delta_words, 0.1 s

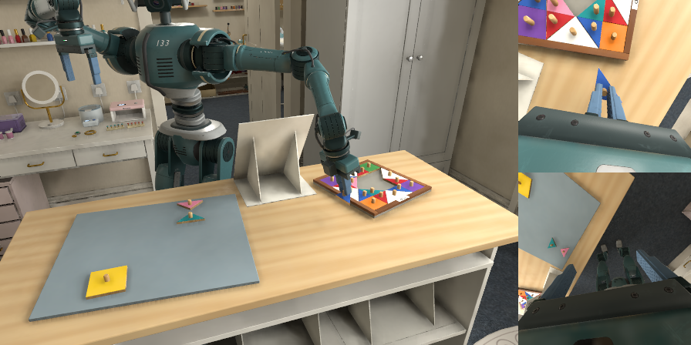R -518 208 1068, 0 100 0, -86 0 51, 110. L 226 512 904, 26 96 14, 48 0 -88, 10. Base. Camera 613, -2 45 89, 100 4 0

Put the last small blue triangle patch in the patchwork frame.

R right 0 L right 51 down 1 away 29 ccw 2 tipright 1 close 10 B500500500
